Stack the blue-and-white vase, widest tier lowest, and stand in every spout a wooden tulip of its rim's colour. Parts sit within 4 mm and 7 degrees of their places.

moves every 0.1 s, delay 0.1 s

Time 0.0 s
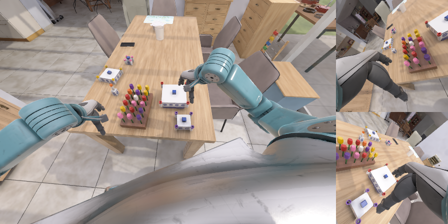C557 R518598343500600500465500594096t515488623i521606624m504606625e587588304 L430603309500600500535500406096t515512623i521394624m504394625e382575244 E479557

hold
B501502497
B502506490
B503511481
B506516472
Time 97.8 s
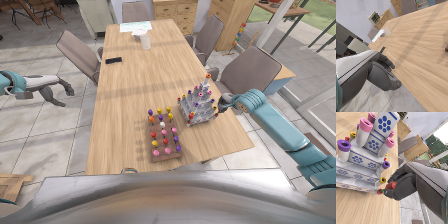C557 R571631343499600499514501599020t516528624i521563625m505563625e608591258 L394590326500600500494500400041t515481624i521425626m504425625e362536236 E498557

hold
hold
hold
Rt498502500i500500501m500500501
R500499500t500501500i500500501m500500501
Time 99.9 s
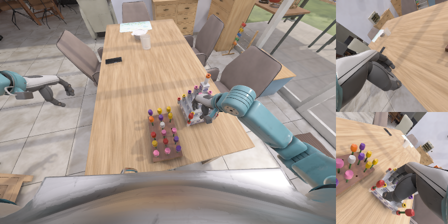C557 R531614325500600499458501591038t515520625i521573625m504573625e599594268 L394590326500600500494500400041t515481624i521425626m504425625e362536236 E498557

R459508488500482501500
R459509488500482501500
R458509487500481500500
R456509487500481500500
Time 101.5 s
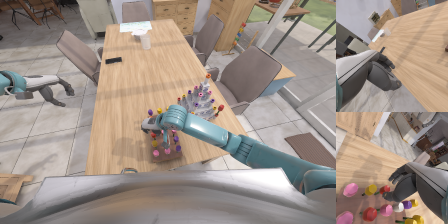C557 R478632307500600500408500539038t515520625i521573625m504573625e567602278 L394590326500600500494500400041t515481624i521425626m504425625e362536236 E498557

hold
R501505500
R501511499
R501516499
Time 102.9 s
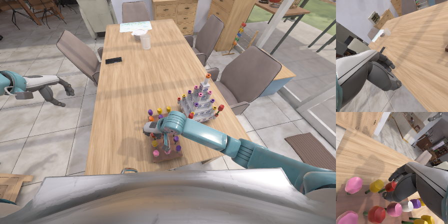C557 R478641307500600500408500539035t516522625i521571626m504571625e568604275 L394590326500600500494500400041t515481624i521425626m504425625e362536236 E498557

hold
Rt500505499i500498500m500496500
Rt500508498i499497499m499495499
Rt500510498i499496499m499494499
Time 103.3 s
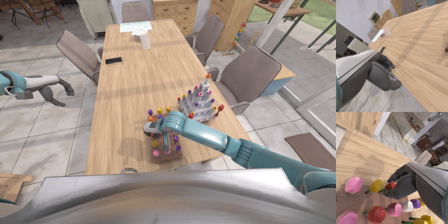C557 R478641307500600500408500539022t516528625i521565626m504565626e568604275 L394590326500600500494500400041t515481624i521425626m504425625e362536236 E498557

Rt500511497i499495499m500493498
Rt499512497i499494499m501493497
Rt499513496m502493496
hold
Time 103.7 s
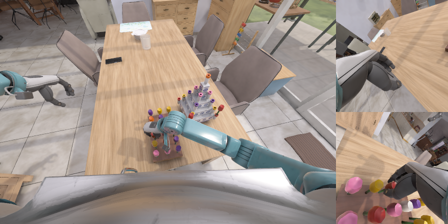C557 R478641307500600500408500539020t517529625i521564626m503564626e568604275 L394590326500600500494500400041t515481624i521425626m504425625e362536236 E498557

hold
R500495500t497502500i501499500m500499500
R500488500t497503500i502499499m499498500
R500478500t497504499e500495509
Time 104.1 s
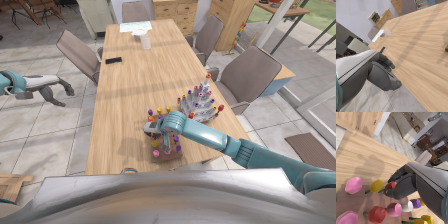C557 R478640307500600500408500539021t516529625i520564626m505565625e568604275 L394590326500600500494500400041t515481624i521425626m504425625e362536236 E498557

R500469501500501500500t499507499m499496499e499493512
R501461505500502500500t500510498i500499499m500494498
R501455509500503500500t500511497i499498499m500492497
R503454518500504500500
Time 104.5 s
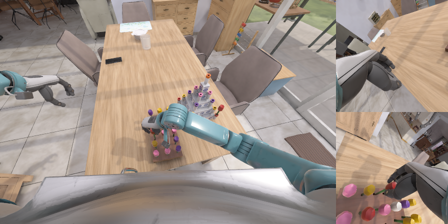C557 R479627308500600500409500541021t514529625i522564625m503565626e567601280 L394590326500600500494500400041t515481624i521425626m504425625e362536236 E498557

R506457526500505500500
R510463535500506500500t499501499i499500501m502497498
R513469540500507500500t499502499i498498501m504495497
R516475543500507500500t499503499i498496501m504493497
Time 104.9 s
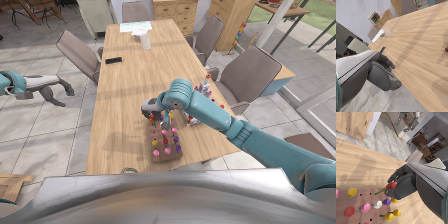C557 R481609318500600500412500547020t514529625i521564625m503565626e564594290 L394590326500600500494500400041t515481624i521425626m504425625e362536236 E498557

R519480544500507499500t500506499m503492497e508479519
R523484545500508499500t501510498i500497499m500491497e511479517
R526488545500508500500t502513498i502498499m498492498e512482513
R528492543500506500500e512486509
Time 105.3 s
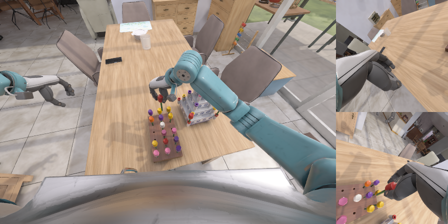C557 R489600337501600500418501557021t514526625i520562626m507563625e567585298 L394590326500600500494500400041t515481624i521425626m504425625e362536236 E498557

R531494542501505500500
R534496541501505500500
R536499539500504500500
R538502536
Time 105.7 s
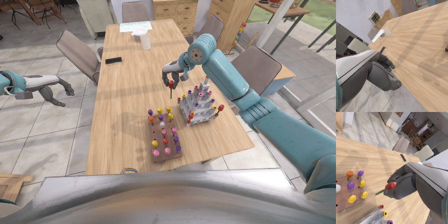C557 R503597356500600500423500564020t516528625i522563626m505564626e572579301 L394590326500600500494500400041t515481624i521425626m504425625e362536236 E498557

R540503534
R542504531
R544506528
R546507526
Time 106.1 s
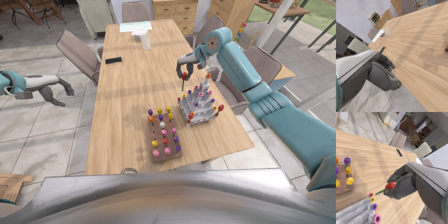C557 R520598370500600499424501565020t516528625i522563626m505564626e578575302 L394590326500600500494500400041t515481624i521425626m504425625e362536236 E498557

R547509523
R548510520
R547512517
R544515513
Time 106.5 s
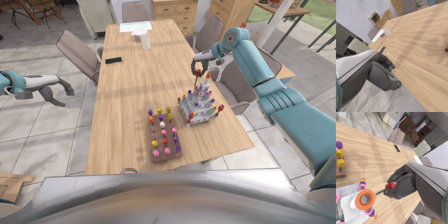C557 R540602381500600499424500565020t516528625i522563626m505564626e583571302 L394590326500600500494500400041t515481624i521425626m504425625e362536236 E498557

R538517509
R528519505
R518520503
R508517501
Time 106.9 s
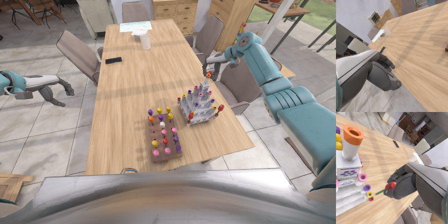C557 R556609385500600500424500565020t516528625i522563626m505564626e586569302 L394590326500600500494500400041t515481624i521425626m504425625e362536236 E498557

R502513500
R500508500
hold
hold
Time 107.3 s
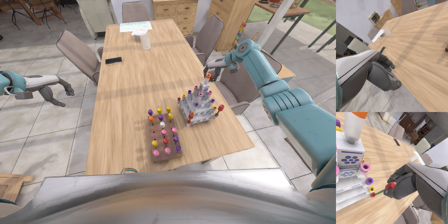C557 R558615385500600500424500565020t516528625i522563626m505564626e585570302 L394590326500600500494500400041t515481624i521425626m504425625e362536236 E498557

hold
R500504500499500501500
R500509500
R500512500499500501500
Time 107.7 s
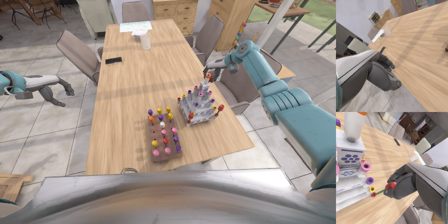C557 R558616385500600499424500565020t516528625i522563626m505564626e585570302 L394590326500600500494500400041t515481624i521425626m504425625e362536236 E498557

R500514499
R500519500
R500523500
R500523500
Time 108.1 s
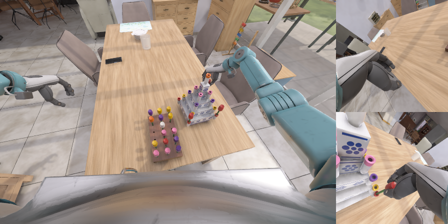C557 R558623385499600498424500565020t516528625i522563626m505564626e583572302 L394590326500600500494500400041t515481624i521425626m504425625e362536236 E498557

R500520500
R500513500
R500507500
hold
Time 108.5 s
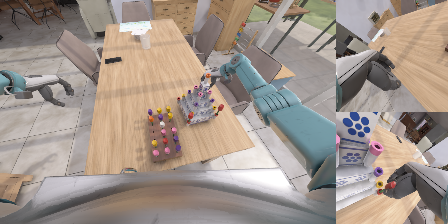C557 R558630385499600498424500565020t516528625i522563626m505564626e580573303 L394590326500600500494500400041t515481624i521425626m504425625e362536236 E498557

hold
Rt499502499i499500499m500500499
R500500500t500501500i499500500m500499500
R500495500t500499500i500501500m500501500
R500489500t500499500
R500480500t500499500i501502500m500501500
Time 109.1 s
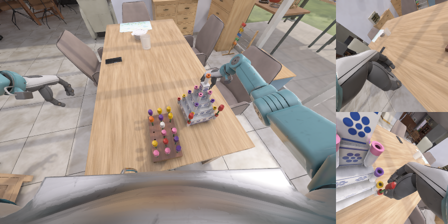C557 R558630385499600498424501565023t516527625i521564626m505565626e580573302 L394590326500600500494500400041t515481624i521425626m504425625e362536236 E498557

R498475500t500498500i500503500m500502500
R491473500t500495500i500506500m500506500
R481474499t500493499i500509499m500508499
R469475497500499500500t500495499i500507499m500506499
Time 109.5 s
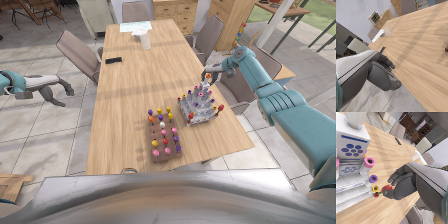C557 R557620385499600498424500565028t516525625i522567626m505568626e582572302 L394590326500600500494500400041t515481624i521425626m504425625e362536236 E498557

R458477494500498500500
R452481490500498500500i499501500
R450485486500497501500e491504501
R452490479500497501500
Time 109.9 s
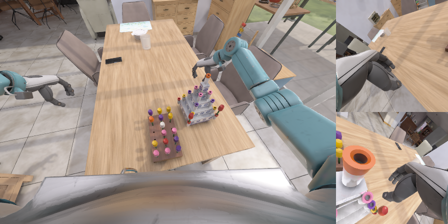C557 R540610383500600499423501563039t515520624i522574625m505574625e580573303 L394590326500600500494500400041t515481624i521425626m504425625e362536236 E498557

R454493472500497500500
R459497465500497500500
R464499460500497500500
R470502456500497500500
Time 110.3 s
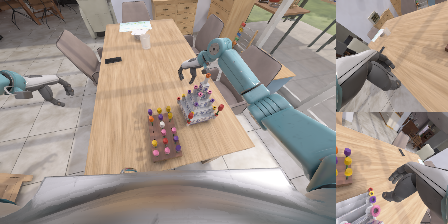C557 R520607371500600499420500560039t516520624i521574625m505574625e578578300 L394590326500600500494500400041t515481624i521425626m504425625e362536236 E498557

R474503453500497500500
R478505450500497500500
R481507449500497501500
R483509449499497500500
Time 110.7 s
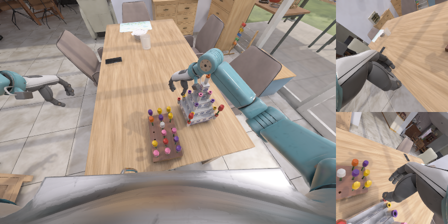C557 R509608351500600500417500556039t516520624i521574625m505574625e579586294 L394590326500600500494500400041t515481624i521425626m504425625e362536236 E498557

R484509449499497500500
R485510449500497500500
R486512449500497500500
R487515449500497500500
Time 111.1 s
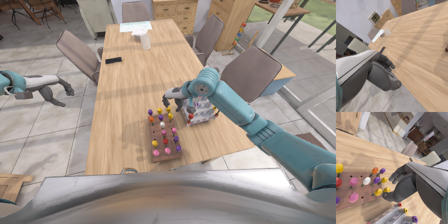C557 R502612328500600500415500553039t516520624i521574625m505574625e581593285 L394590326500600500494500400041t515481624i521425626m504425625e362536236 E498557

R487517450
R488520455500498500500
R489523461
R492525471499498500500
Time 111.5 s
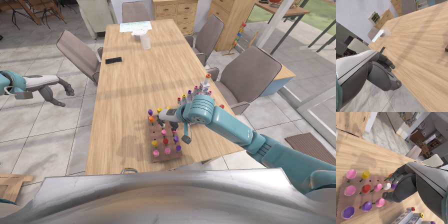C557 R497620307500600500414500550039t516520624i521574625m505574625e581600275 L394590326500600500494500400041t515481624i521425626m504425625e362536236 E498557

R495524481
R498520491
R499515497
R500508500
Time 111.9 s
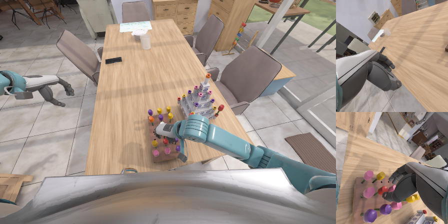C557 R494629298500600500413500549039t516520624i521574625m505574625e581604268 L394590326500600500494500400041t515481624i521425626m504425625e362536236 E498557

R500503500
hold
hold
hold
R500506500501500500500
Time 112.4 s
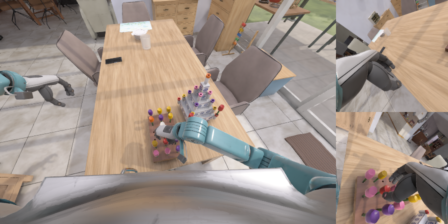C557 R494632298500600500413500549039t516520624i521574625m505574625e582604267 L394590326500600500494500400041t515481624i521425626m504425625e362536236 E498557

R500511501
R501516501
R500518500
R500516500
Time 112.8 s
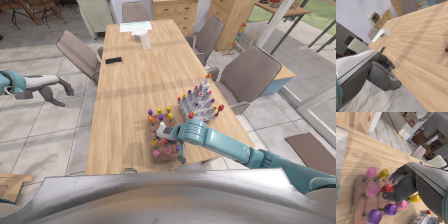C557 R494636298500600500413500549039t516520624i521574625m505574625e582604265 L394590326500600500494500400041t515481624i521425626m504425625e362536236 E498557

R500510500
R500505500
hold
hold
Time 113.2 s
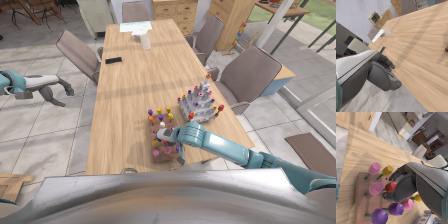C557 R494641298500600500413500549039t516520624i521574625m505574625e583605264 L394590326500600500494500400041t515481624i521425626m504425625e362536236 E498557

hold
Rt501510500i500491500m500490500
hold
Ri500491500
Rt500504500
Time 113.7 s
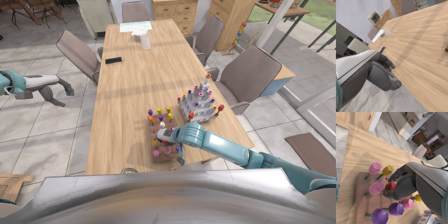C557 R494641298500600500413500549024t516527624i521566625m505566625e583605263 L394590326500600500494500400041t515481624i521425626m504425625e362536236 E498557

Rt500505500m499496500
Rt500507500i500497500m499495500
Rt500509499i500496500m499493499
Rt500511497i500494499m500493498
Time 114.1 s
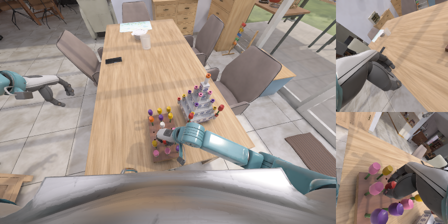C557 R494641298500600500413500549021t517528625i521565626m503564626e583605264 L394590326500600500494500400041t515481624i521425626m504425625e362536236 E498557

Rt499511496i500493498m501493496
Rt499509497
hold
hold
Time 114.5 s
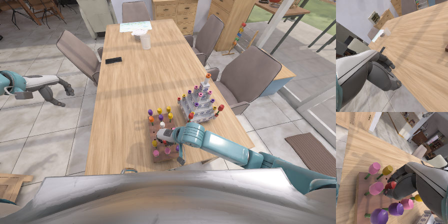C557 R494641298500600500413500549020t516528625i522563626m504563625e583605264 L394590326500600500494500400041t515481624i521425626m504425625e362536236 E498557

R500494500
R500487500
R500478500
R500470500
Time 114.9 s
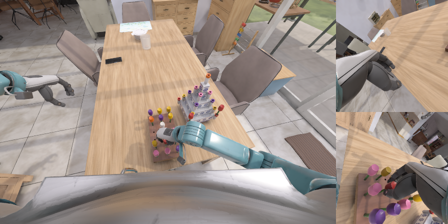C557 R494637298500600500413500549020t516527625i522563625m504563625e583605264 L394590326500600500494500400041t515481624i521425626m504425625e362536236 E498557

R500463500
R501472501
R501488500
R500498500
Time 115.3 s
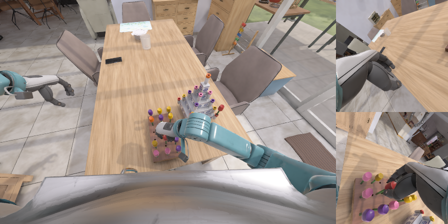C557 R494625298500600501413500549020t516527625i522563625m504563625e581603269 L394590326500600500494500400041t515481624i521425626m504425625e362536236 E498557

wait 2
R501499500
R501498500
R501498501
hold
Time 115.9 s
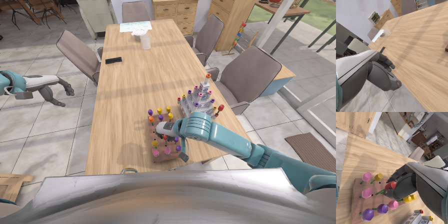C557 R495624298500600500413500549020t516527625i522563625m504563625e581603270 L394590326500600500494500400041t515481624i521425626m504425625e362536236 E498557

R500500500
hold
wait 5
R502495502500501500500
R504489505500503500500
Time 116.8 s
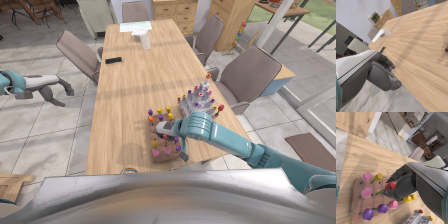C557 R495624298500600500413500549020t516527625i522563625m504563625e581603270 L394590326500600500494500400041t515481624i521425626m504425625e362536236 E498557

R507480510500506500500
R510472514500509500500
R512465517500514499500
R513462520500517499500
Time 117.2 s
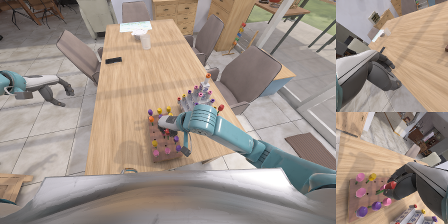C557 R498616302500600500417499556020t516527625i522563625m504563625e580602273 L394590326500600500494500400041t515481624i521425626m504425625e362536236 E498557

R513462522500518500500
R512466523500519500500
R511470524500519500500e488485524
R510473525500519500500e495478528
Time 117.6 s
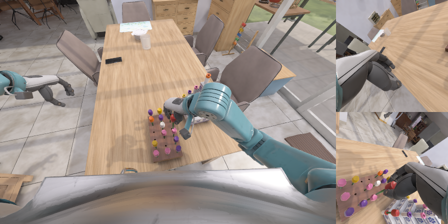C557 R503600311500600500435500576020t516527625i522563625m504563625e574598282 L394590326500600500494500400041t515481624i521425626m504425625e362536236 E498557

R510476527500519499500e501472530
R509479528500518499500e504470529
R508482529501518500500e506470525
R508486531501519500500e506470522
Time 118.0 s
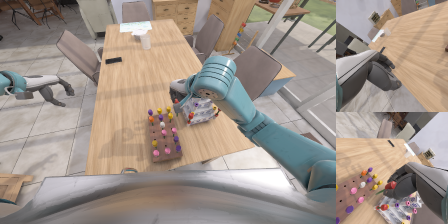C557 R507590323500600500458500591020t516527625i522563625m504563625e573587294 L394590326500600500494500400041t515481624i521425626m504425625e362536236 E498557

R508490532500519500500e505470519
R507493533500519500500e504472517
R506496534500518500500e503473515
R505500534500518500500e501474513
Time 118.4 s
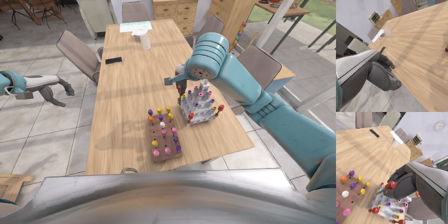C557 R510585337500600500486500599020t516527625i522563625m504563625e575574303 L394590326500600500494500400041t515481624i521425626m504425625e362536236 E498557

R505504534501519500500e499476511
R505508535501519500500e494484508
R505512535501518500500e488494505
R504517534501518500500e484500504
